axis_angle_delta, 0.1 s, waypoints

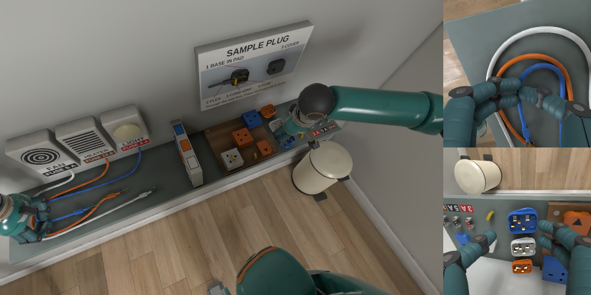R 466 -269 66, 19 -23 -95, -6 97 -24, 55, tips 0 -37 145, 12 35 146, -12 35 146. L 458 468 12, 0 0 -100, 98 -20 0, 0, tips 0 10 131, 12 -4 132, -12 -5 132. Base. Camera 212 94 633, 43 -21 -88, -35 -93 5

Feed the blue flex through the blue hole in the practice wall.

right position: 0.0 0.0 0.1; gripper: 5.5; thumb: 0.0 0.0 0.0; index: 0.0 0.0 0.0; middle: 0.0 0.0 0.0
left position: 0.0 -0.1 2.2; gripper: 0.0; thumb: 0.0 -0.8 -0.4; index: 0.0 0.3 -0.3; middle: 0.0 0.4 -0.3
base: 0.0 0.0 0.0
